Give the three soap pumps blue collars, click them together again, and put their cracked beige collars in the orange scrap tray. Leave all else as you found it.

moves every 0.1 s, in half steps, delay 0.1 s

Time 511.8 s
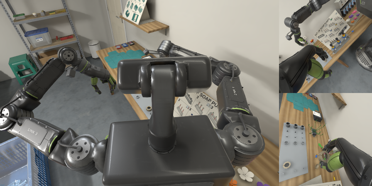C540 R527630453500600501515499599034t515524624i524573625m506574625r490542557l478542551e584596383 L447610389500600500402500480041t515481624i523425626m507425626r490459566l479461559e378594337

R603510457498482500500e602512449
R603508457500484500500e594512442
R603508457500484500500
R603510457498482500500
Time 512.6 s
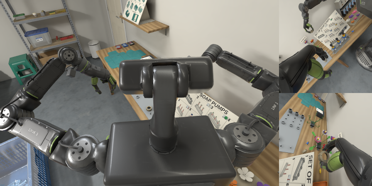C540 R568633436500600501491499600034t515524624i524573625m506574625r490542557l478542551e624602355 L447610389500600500402500480041t515481624i523425626m507425626r490459566l479461559e378594337

R603510457500482500500e548500417
R603508457500482500500e538498418
R601508457500484498500e529498426
R601510455498484498500
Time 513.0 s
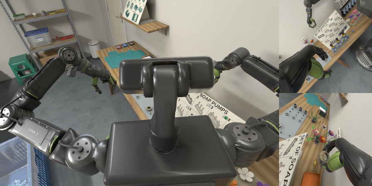C540 R593636425499600500476499597034t515524624i524573625m506574625r490542557l478542551e634603336 L447610389500600500402500480041t515481624i523425626m507425626r490459566l479461559e378594337

R599508455498482500500
R601514457500482500500
R597526458500484500500
R589542460500484500500
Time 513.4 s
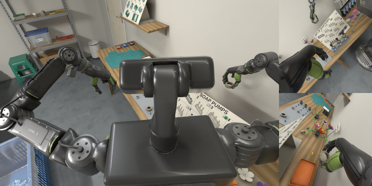C540 R615639416500600500464500593034t515524624i524573625m506574625r490542557l478542551e638603322 L447610389500600500402500480041t515481624i523425626m507425626r490459566l479461559e378594337

R570564467500486498500
R554584476500490498500
R531598484
R515604491
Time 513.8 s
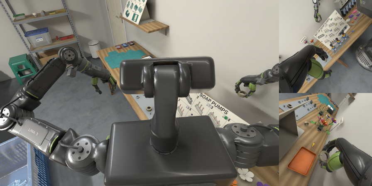C540 R631652409500600500456500590034t515524624i524573625m506574625r490542557l478542551e639603315 L447610389500600500402500480041t515481624i523425626m507425626r490459566l479461559e378594337

R502606496500498498500
R498608498
R498606498500500500500
R496598498
